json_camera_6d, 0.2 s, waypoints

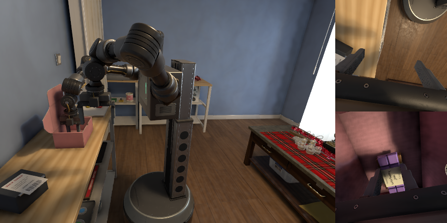R -540 133 1060, -5 93 36, 99 -1 16, 39. L -290 40 764, -5 93 36, 99 0 16, 110. Base. Camera 569, 5 -93 -36
{"right": {"position": [-0.540, 0.133, 1.060], "rotation": [-0.150, -0.362, 0.920, 0.987, -0.006, 0.159], "gripper": 0.039}, "left": {"position": [-0.290, 0.040, 0.764], "rotation": [-0.147, -0.361, 0.921, 0.988, -0.004, 0.156], "gripper": 0.110}, "base": [0.000, 0.000, 0.000]}

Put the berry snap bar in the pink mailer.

{"right": {"position": [-0.540, 0.133, 1.060], "rotation": [-0.150, -0.362, 0.920, 0.987, -0.006, 0.159], "gripper": 0.056}, "left": {"position": [-0.290, 0.040, 0.764], "rotation": [-0.143, -0.360, 0.922, 0.989, -0.007, 0.150], "gripper": 0.110}, "base": [0.000, 0.000, 0.001]}
